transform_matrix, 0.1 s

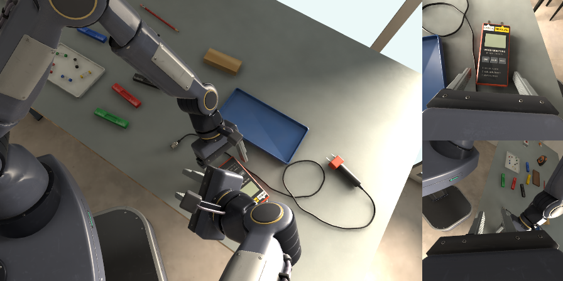R 401 25 1002, -35 64 -68, 56 73 39, 36. L 525 79 821, 20 -54 -82, -94 -35 0, 94. Camera 372 -129 1572, 17 36 -92, 94 -33 4
right matrix: -0.748 0.561 -0.354 0.401 0.244 0.729 0.640 0.025 0.617 0.392 -0.682 1.002; gripper: 0.036
left matrix: 0.288 -0.938 0.195 0.525 -0.769 -0.348 -0.536 0.079 0.571 0.004 -0.821 0.821; gripper: 0.094

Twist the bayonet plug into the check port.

right matrix: -0.748 0.561 -0.354 0.401 0.244 0.729 0.639 0.025 0.617 0.392 -0.682 1.002
left matrix: 0.287 -0.937 0.197 0.526 -0.769 -0.348 -0.536 0.079 0.571 0.002 -0.821 0.821; gripper: 0.057
